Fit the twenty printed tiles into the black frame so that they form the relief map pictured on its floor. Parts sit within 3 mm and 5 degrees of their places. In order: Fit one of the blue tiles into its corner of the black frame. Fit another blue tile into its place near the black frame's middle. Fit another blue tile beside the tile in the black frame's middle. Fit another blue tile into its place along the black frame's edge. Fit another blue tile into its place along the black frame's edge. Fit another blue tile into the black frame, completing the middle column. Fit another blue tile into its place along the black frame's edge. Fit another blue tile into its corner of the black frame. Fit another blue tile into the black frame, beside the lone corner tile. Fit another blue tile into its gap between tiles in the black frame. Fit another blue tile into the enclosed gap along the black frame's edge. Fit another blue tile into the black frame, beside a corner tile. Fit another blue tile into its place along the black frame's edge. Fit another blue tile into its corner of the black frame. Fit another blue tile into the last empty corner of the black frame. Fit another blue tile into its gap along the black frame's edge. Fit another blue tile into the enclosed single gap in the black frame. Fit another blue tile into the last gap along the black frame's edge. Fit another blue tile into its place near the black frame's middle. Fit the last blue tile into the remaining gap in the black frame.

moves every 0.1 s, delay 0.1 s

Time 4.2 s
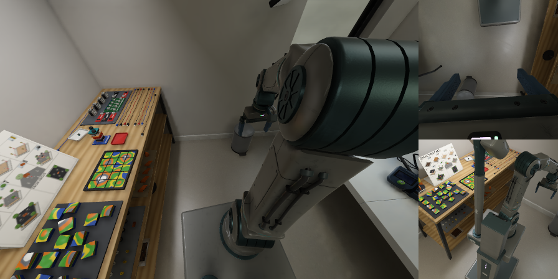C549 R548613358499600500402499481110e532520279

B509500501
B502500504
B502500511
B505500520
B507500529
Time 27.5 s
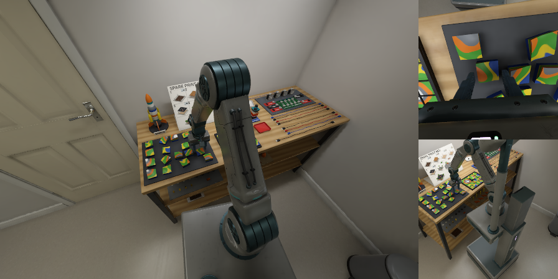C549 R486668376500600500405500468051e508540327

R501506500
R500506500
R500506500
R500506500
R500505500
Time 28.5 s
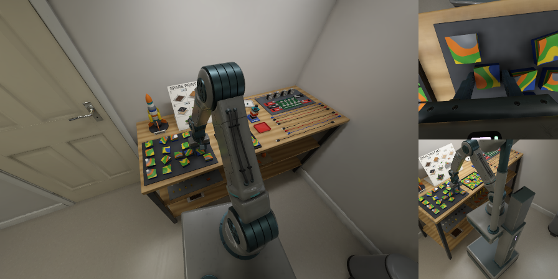C549 R486674376500600500405500468051e507544330

hold
R501500500500500500460
R501500500500500500460
R500500500500500500460
R500500500500500500490
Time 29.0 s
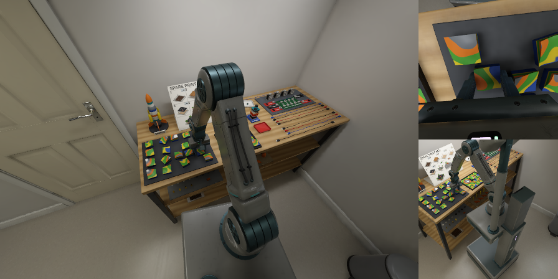C549 R486675376500600500405500468044e507544331

R500500500500500500490
R500497500500500500490
R500492500
R502487501500503500500
R505485501500507500500
R511484503500515500500
R518485505499525500500
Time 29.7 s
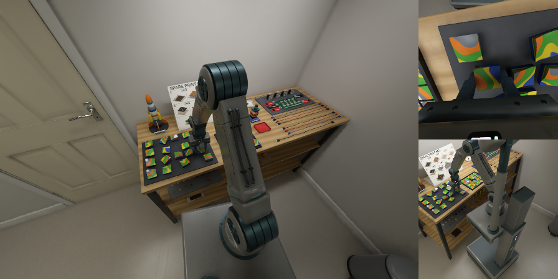C549 R487670376500600500404500473044e508541328

R524487508500535500500
R529489510500542500500
R532491510500545500500
R533492510500547500500
R533494510500547500500
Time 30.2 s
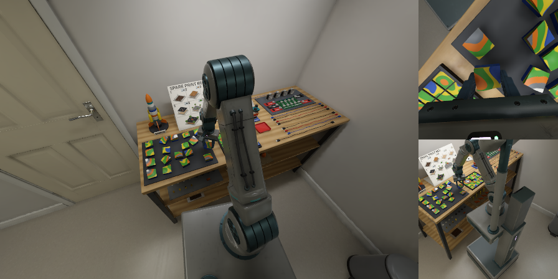C549 R501664380499600500408499538044e510538324

R532495510500547500500
R532498510500547499500
R532499510500547499500
R532501510500547500500
R533503510500547500500
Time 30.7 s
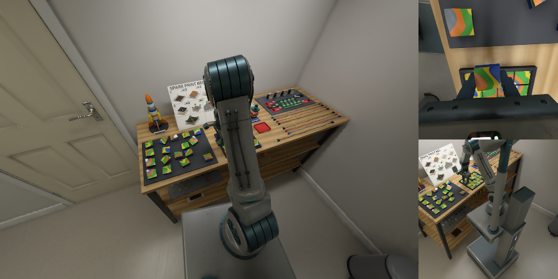C549 R518662386499600500472500596044e510539326

R533505510500547500500
R532506510500547500500
R533507510500546499500
R533509510500546499500
R529511509500543500500
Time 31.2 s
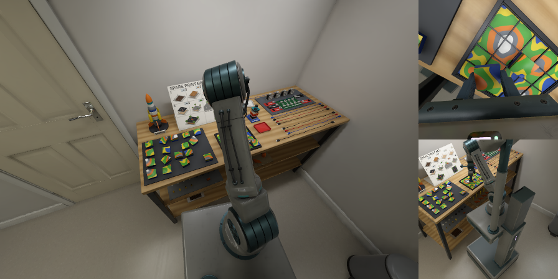C549 R536664391499600500557501582044e510545334

R525512508500537500500
R519514505500528500500
R512516503500518500500
R506512501500509500500
R502505501
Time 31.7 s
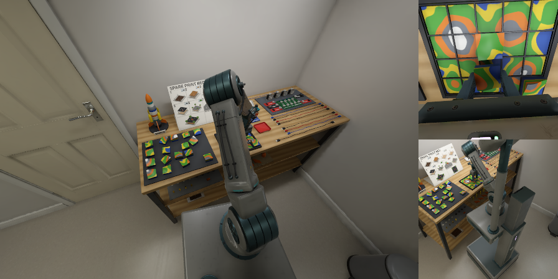C549 R548672394498600500594502534044e510554342

hold
hold
hold
R500500502
R499501505501501500500
R499502506
